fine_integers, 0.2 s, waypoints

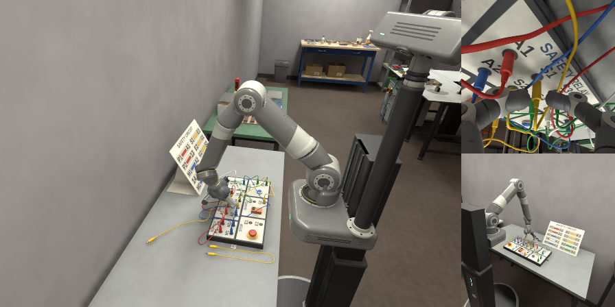R 436 -174 920, -31 -36 -88, 74 -68 2, 17, tips 0 -22 157, 30 124 156, 0 19 160, -30 125 157. Base. Camera 303 886 1844, 10 -85 -51, -99 -13 2
43586,-17447,92024,26172,11424,-6488,1736,0,-2163,15748,3034,12439,15644,0,1902,16031,-3034,12500,15666,0,0,0

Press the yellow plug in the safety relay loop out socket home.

43476,-17620,92823,28040,12144,-2678,1741,0,-2280,15746,3034,12446,15635,0,1887,16039,-3034,12520,15704,2,-2,1
